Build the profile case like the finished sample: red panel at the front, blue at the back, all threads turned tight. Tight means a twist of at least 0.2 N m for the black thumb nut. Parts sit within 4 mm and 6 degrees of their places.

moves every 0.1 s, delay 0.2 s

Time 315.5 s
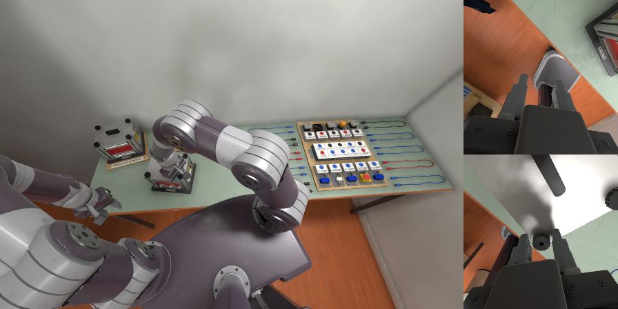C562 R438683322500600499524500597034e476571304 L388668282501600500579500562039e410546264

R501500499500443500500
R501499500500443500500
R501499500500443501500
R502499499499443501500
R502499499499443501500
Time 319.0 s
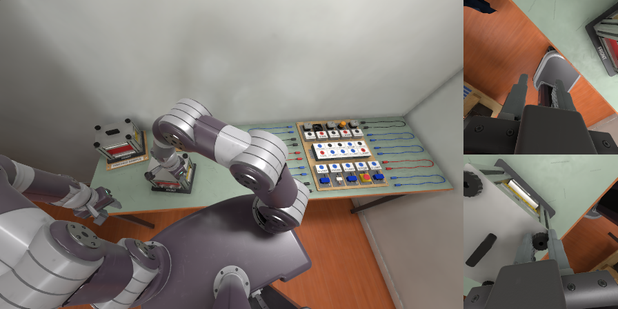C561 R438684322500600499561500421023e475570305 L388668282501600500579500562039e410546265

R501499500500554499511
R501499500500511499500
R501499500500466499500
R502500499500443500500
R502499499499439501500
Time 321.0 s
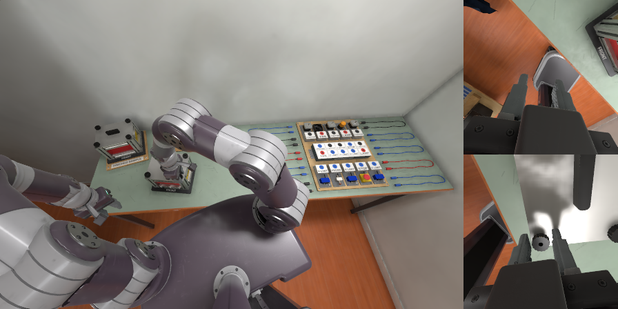C562 R438684322500600499478501598034e475570305 L388668282501600500579500562039e410546264

R502499500500439500500
R501499499500438500500
R501499499500438501500
R501499499500439501500
R501499500500439501500
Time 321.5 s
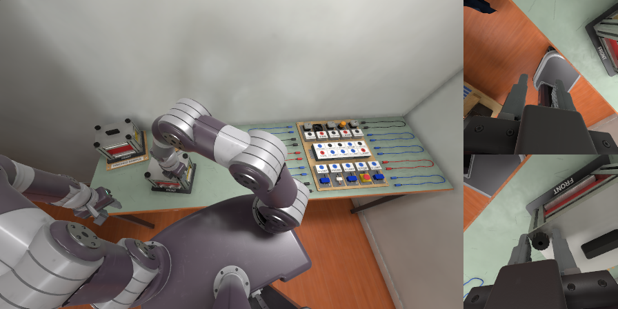C562 R438684322501600500403501523034e475570305 L388668282501600500579500562039e410546264

R501499500499438501500
R502500500499443501500
R502500499500464501500
R501499499500486500500
hold
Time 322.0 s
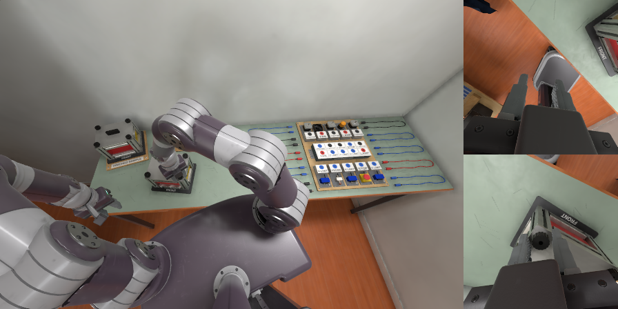C562 R438684322500600499432500426034e475570305 L388668282501600500579500562039e410546264

hold
hold
hold
R502499500
hold
R502499500
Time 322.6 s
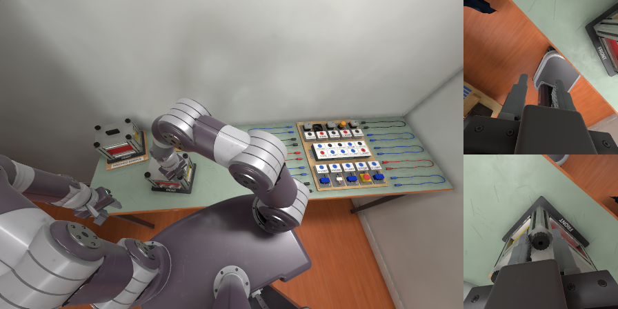C562 R438684322501600499436500423034e475570305 L388668282501600500579500562039e410546264

hold
hold
R501499499501525500481
R501499499501550500500
R502499499500561500500
R502499500500561500500
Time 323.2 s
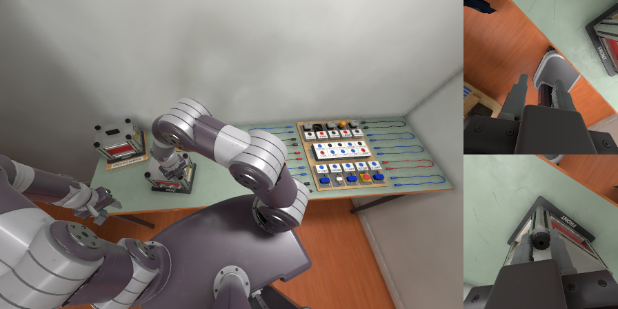C561 R438684322500600500414500450023e475570305 L388668282501600500579500562039e410546264

R502499500500562499500
R502499500500562499500
R501499500500561499500
R501499500500561498500
R501499500500562498500
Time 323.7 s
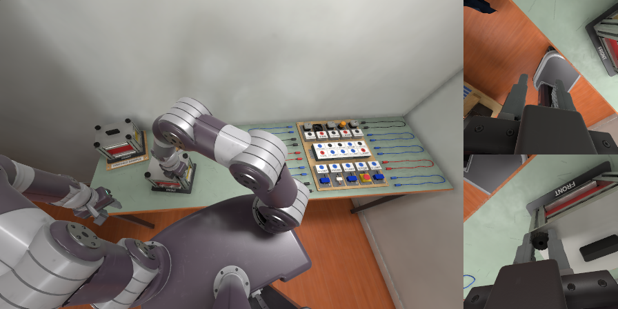C561 R439684322499600499417500555023e475570305 L388668282501600500579500562039e410546265

R501499500500561498500
R501499500500562499500
R501499500500561499500
R501499500500561499500
R501499500500561499500
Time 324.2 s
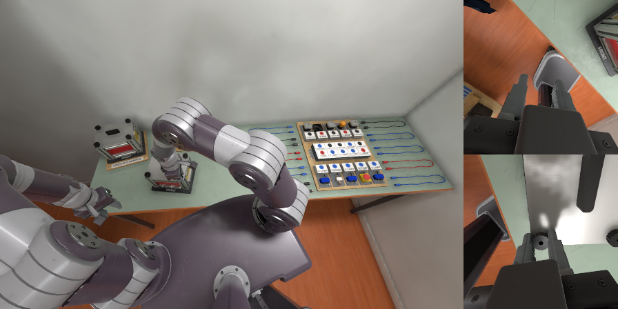C561 R439684322500600500514500599023e475570305 L388668282501600500579499562039e410546265

R501499500500561499500
R501499500500562499500
R501499501501561499500
R501499501501562499500
R501499501501561499500
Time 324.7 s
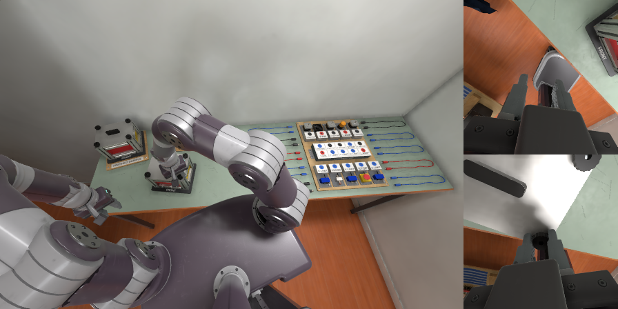C561 R439684322500600499595500531023e475570305 L388668283501600500579500562039e410546265

R502499501501562499490
R502499501501562499500
R502499501500561498500
R502499501500561498500
R502499501500561498500
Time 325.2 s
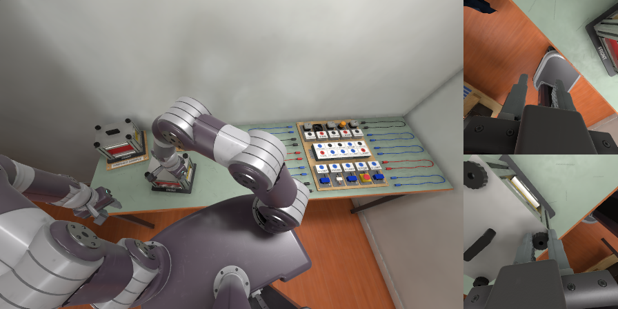C561 R439684322499600499569500428023e475570306 L388668283501600500579499562039e411546265

R502499500500561499500
R502499500500553499511
R502499500500513499500
R502499500500467499500
R501499499500443500500
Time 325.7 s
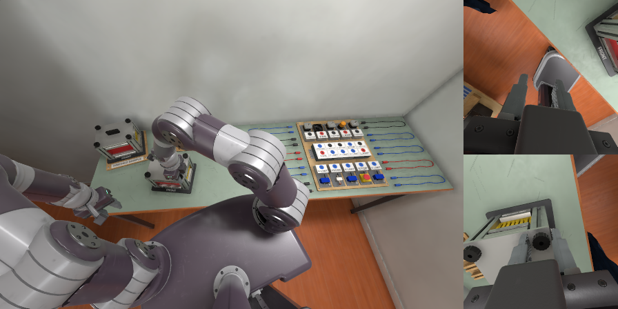C562 R439684322500600499492499400034e474570305 L388668282501600500579500562039e411546264

R500499499500438501500
R501499499500439501500
R501499500500438501500
R501499500499438501500
R501499500499439501500
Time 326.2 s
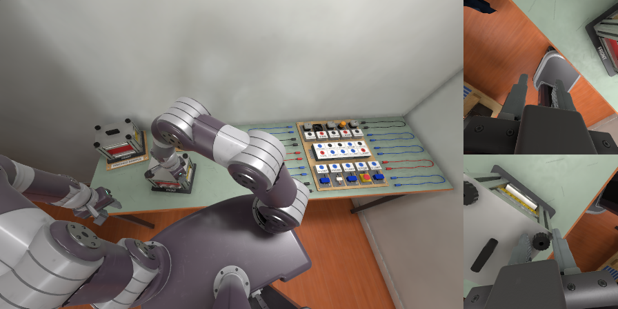C561 R439684322500600500584500446034e474570305 L388668282501600500579499562039e410546264

R502499500500439501500
R502499499500439501500
R501499499500438500500
R501499499500439500500
R501499500500439501500
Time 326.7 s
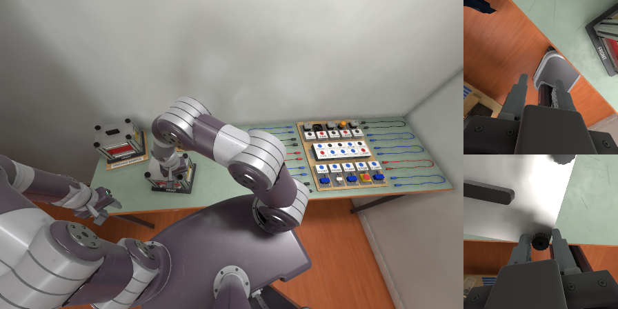C562 R439684322500600500585500552034e474570305 L388668282501600500579500562039e410546264

R501499500499439501500
R501499500500438501500
R501500499500438501500
R502500499500438500500
R502499500500439500500
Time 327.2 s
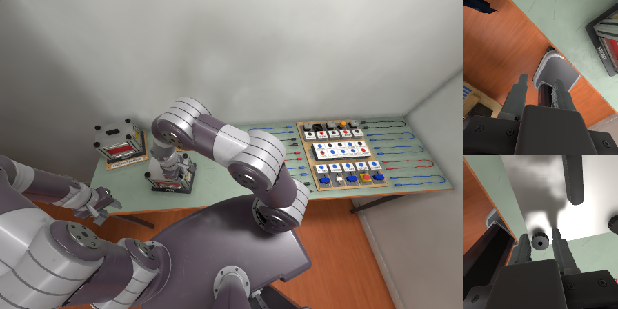C562 R438684322500600499490501600034e474570305 L388668282501600500579500562039e410546264

R501499500500439501500
R501499499500438501500
R502499499500439501500
R501499499500439501500
R501499500499439501500
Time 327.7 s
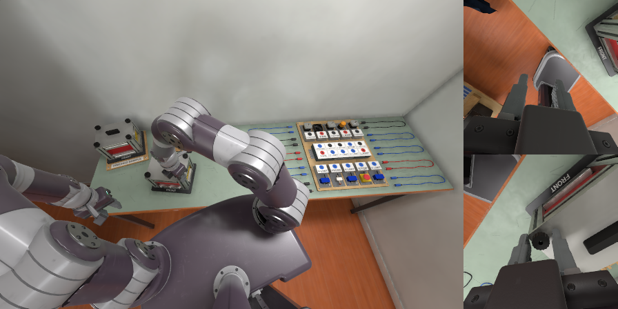C562 R439684322500600500406500535034e474570305 L388668282501600500579500562039e410546264

R501499500500438501500
R501499500500438501500
R501499499500447500481
R501499499500487500500
R502500499500530500500
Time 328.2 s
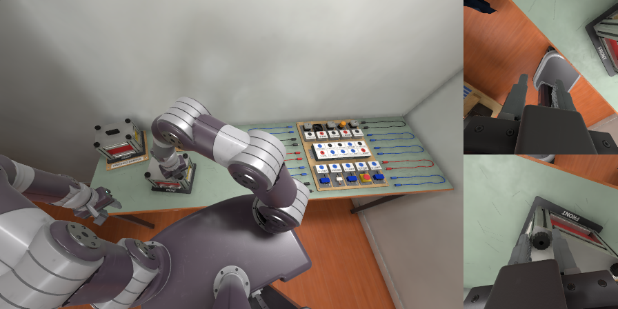C562 R438684322500600500425500433023e474570305 L388668282501600500579500562039e410546264

R502500499500553500500
R502500499500558500500
R502500499500558499500
R502499499500558499500
R501499499500557499500
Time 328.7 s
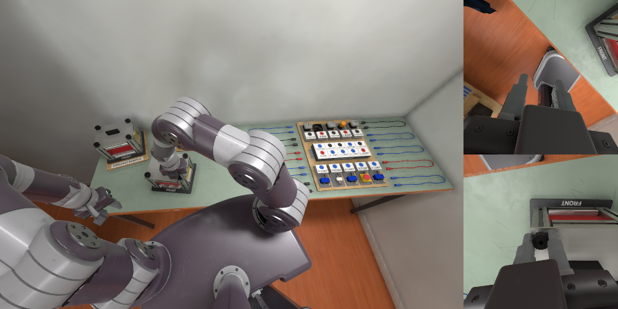C562 R439684322500600499400500498023e474570305 L388668282501600500579500562039e410546264

R501499499500557499500
R501499499500557499500
R501499499500554498500
R501499500500534499500
hold
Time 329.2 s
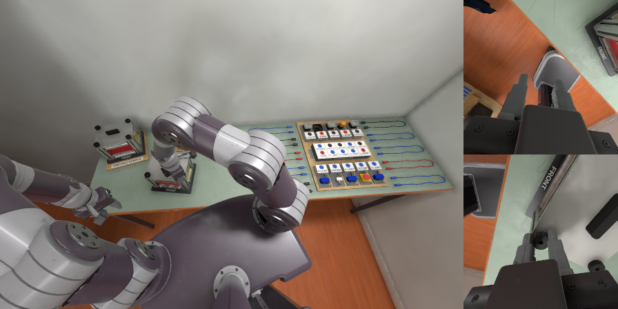C562 R439684322500600500455500589023e474569305 L388668282501600500579500562039e410546264

R501499500500502500500
hold
hold
R501499500500511500500
R501499500500522500500
R501499500500527500500
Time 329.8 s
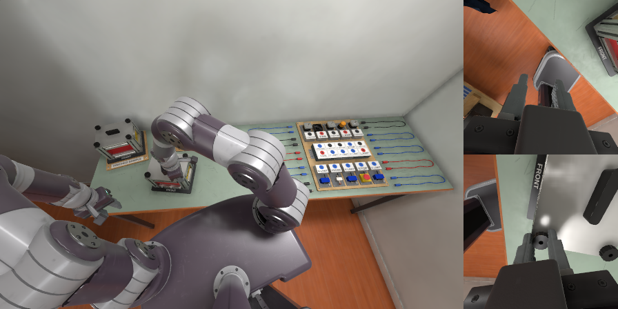C561 R439684322500600500467500595023e474570305 L388668282501600500579500562039e410546265

R501499500500528500500
R500499500500528500500
R500499500500527499500
R501499500500527499500
R501499500500527500500
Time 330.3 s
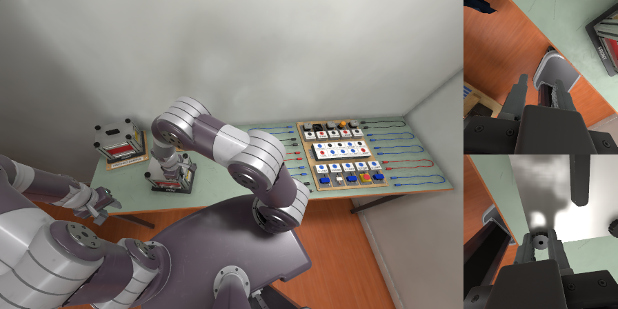C561 R439684322500600500516500599023e474570305 L388668282501600500579500562039e410546265

R501499500500528500500
R501499501500528500500
R501499501500528500500
R501499501501527499500
R501499501501528499500
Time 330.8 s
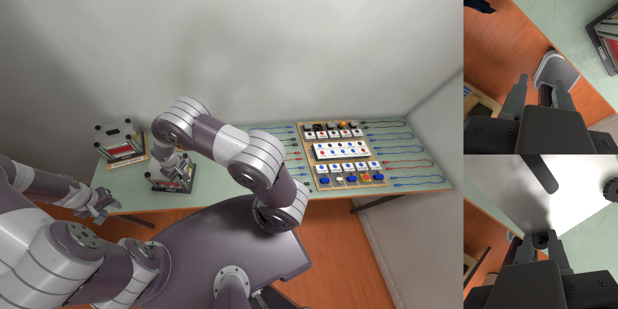C561 R439684322500600499561501579023e474570306 L388668283501600500579499562039e410546265

R501499501500528499500
R501499501500527500500
R501499501501527500500
R501499501501528499500
R501499501501528499500
